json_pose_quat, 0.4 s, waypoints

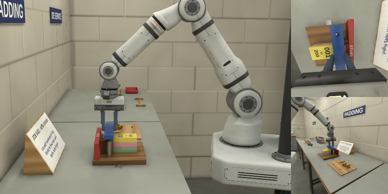R 563 98 110, 1 0 -100, 96 26 1, 34. Base. Camera 187 1342 502, 18 -96 -20, -98 -19 1
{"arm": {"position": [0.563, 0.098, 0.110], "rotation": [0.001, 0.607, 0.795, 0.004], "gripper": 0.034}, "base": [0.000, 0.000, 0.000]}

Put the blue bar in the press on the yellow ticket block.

{"arm": {"position": [0.563, 0.098, 0.098], "gripper": 0.000}}
